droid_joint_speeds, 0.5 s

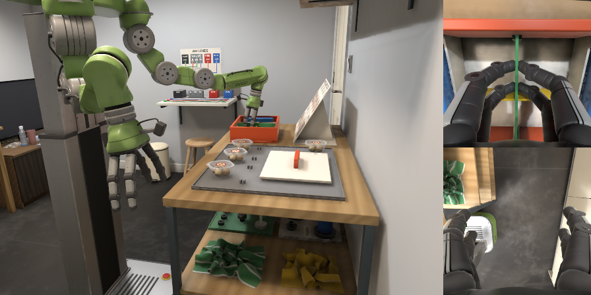R joints 45 -21 96 36 55 -130 92, 417 -486 139, 18 0 -98, 3 -100 0, 126, tips 18 -74 147, 18 74 147, -18 74 147, -18 -74 147. L joints 39 35 32 29 44 -136 -78, 473 552 59, -22 -2 -98, -3 100 -2, 0, tips 18 6 145, 18 -7 145, -18 -7 146, -18 6 145. Torso joints 743. Base. Camera 747 -1057 412, -24 93 -28, 97 25 -3

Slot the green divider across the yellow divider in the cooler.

[0.00, 0.00, 0.00, 0.00, 0.00, 0.00, 0.00, 0.00, 0.000, 0.000, 0.000, 0.000, 0.000, 0.000, 0.000, 0.000, 0.000, 0.000, 0.000, 0.000, 0.00, 0.01, -0.07, 0.02, -0.05, 0.08, -0.05, 1.00, 0.000, 0.000, 0.000, 0.000, 0.002, -0.002, 0.000, 0.000, 0.002, 0.000, 0.002, 0.002, 0.000, 0.000, 0.000, 0.000]
